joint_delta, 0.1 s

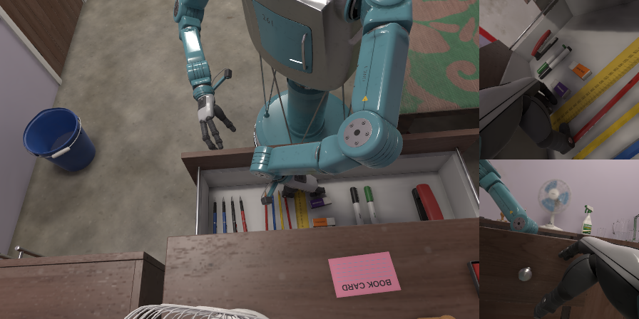R joints 28 35 -53 114 -152 16 -141, 447 18 111, 7 74 -67, 81 35 47, 96, tips 15 -12 123, 21 102 126, 4 107 125. L joints 93 33 -124 94 -94 85 19, 408 280 -4, 1 0 -100, 69 -73 1, 28, tips 15 -17 107, 16 -76 107, 6 -44 74. Torso joints 156. Camera 748 478 930, -29 -40 -87, -68 72 -11

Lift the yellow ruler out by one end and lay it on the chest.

R501499500499500501500500t500500500i499503499m500500500 L492491499484502498494493t501496500i500505501m500500500
